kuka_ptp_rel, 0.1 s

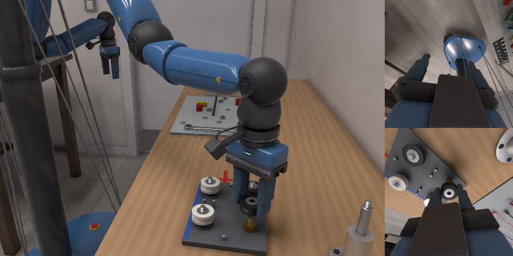R joints 87 38 54 0 -93 -95, 111 -786 73, 0 1 -100, 14 -99 -1, 41. L joints 10 -24 134 0 -111 -10, 276 250 87, 0 0 -100, 0 -100 0, 94. Torso joints 777. Base. Camera -268 -1132 427, 54 75 -38, 81 -58 0

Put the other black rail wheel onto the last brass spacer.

R: PTP_REL {A1 0.00, A2 0.11, A3 -0.44, A4 0.00, A5 0.32, A6 -0.01}
R: GRIP(30.9)
